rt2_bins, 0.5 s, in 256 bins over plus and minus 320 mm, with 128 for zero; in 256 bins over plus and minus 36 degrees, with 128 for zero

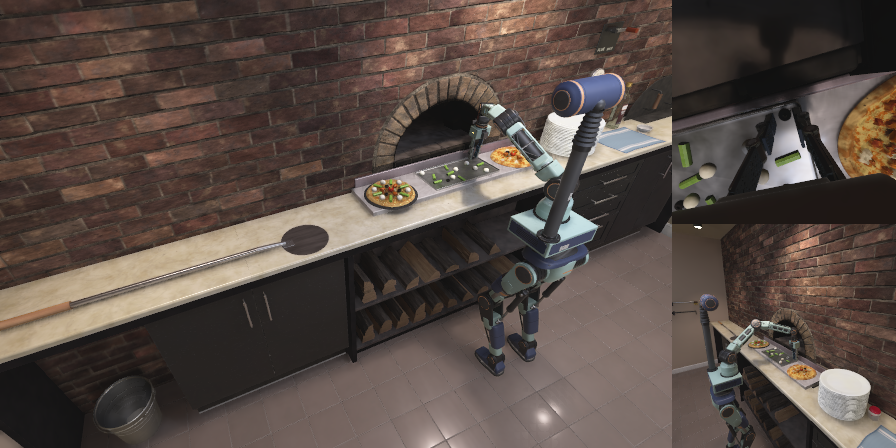R 654 -80 32, 10 0 -99, 1 -100 0, 31. Base. Camera -863 1353 1030, 75 -28 -60, -38 -92 -5

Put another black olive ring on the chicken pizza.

0 128 128 127 128 128 128 225 128 128 128
